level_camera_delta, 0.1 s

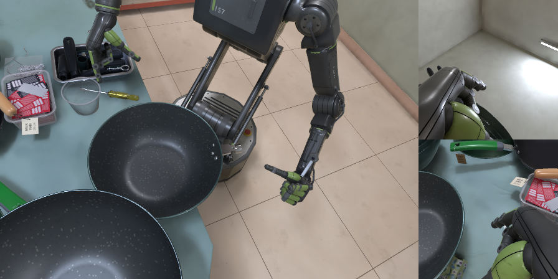R -162 563 565, 50 80 -31, -79 29 -53, 72, tips 15 -12 123, 15 106 124, 7 44 74, -10 40 66, -22 39 60. L 300 656 317, -89 -45 4, -26 57 78, 70, tips 15 12 123, 15 -102 125, 6 -44 74, -10 -41 66, -21 -39 59. Camera 750, 13 83 54, 99 -16 0

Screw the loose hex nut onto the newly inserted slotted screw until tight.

done
